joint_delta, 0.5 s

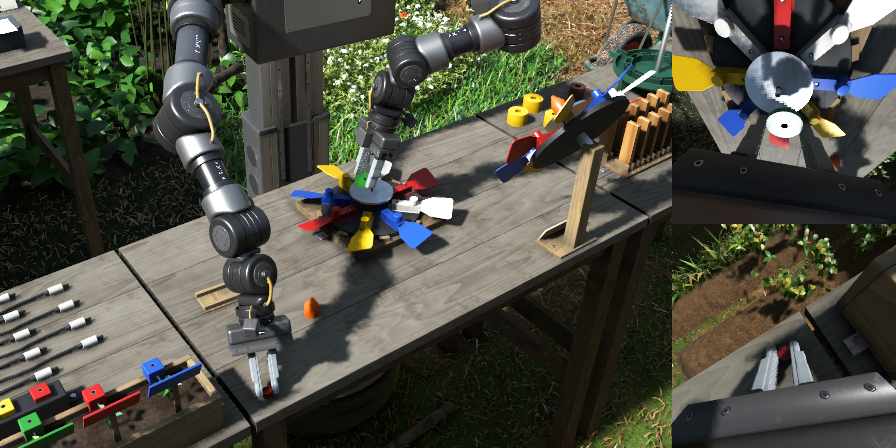R joints 70 30 -112 43 -30 -6 -57, 722 -442 18, 49 -11 -87, -23 -97 0, 18. L joints 84 5 -109 116 -58 -19 -78, 354 -28 128, -1 -30 -96, 100 -6 1, 46. Torso joints 882. Base. Camera 1664 -814 1119, -71 38 -59, 48 88 0

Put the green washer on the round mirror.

R500500500500500500500482 L482528483540502463508490 B500500500
